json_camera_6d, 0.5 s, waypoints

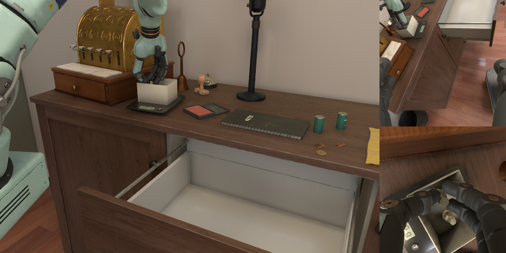R -140 -164 1171, -9 71 70, 76 -40 51, 5, tips 0 -15 176, 15 8 177, -15 17 179. L -591 -241 842, 75 54 37, -10 65 -76, 152, tips 0 92 177, 15 -91 178, -15 -91 178. Camera 645, 0 -92 -39
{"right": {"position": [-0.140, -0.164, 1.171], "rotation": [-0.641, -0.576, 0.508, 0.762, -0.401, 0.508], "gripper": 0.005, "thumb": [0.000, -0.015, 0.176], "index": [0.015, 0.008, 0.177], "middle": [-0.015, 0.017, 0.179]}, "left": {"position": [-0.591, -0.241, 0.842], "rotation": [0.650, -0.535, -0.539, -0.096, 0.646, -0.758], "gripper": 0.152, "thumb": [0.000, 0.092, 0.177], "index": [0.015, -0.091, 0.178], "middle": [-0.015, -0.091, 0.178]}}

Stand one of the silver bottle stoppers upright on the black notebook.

{"right": {"position": [-0.130, -0.243, 1.132], "rotation": [-0.652, -0.573, 0.497, 0.753, -0.407, 0.518], "gripper": 0.000, "thumb": [0.000, -0.012, 0.175], "index": [0.015, 0.009, 0.178], "middle": [-0.015, 0.012, 0.177]}, "left": {"position": [-0.591, -0.241, 0.842], "rotation": [0.650, -0.535, -0.539, -0.097, 0.646, -0.758], "gripper": 0.152, "thumb": [0.000, 0.092, 0.177], "index": [0.015, -0.091, 0.178], "middle": [-0.015, -0.091, 0.178]}}
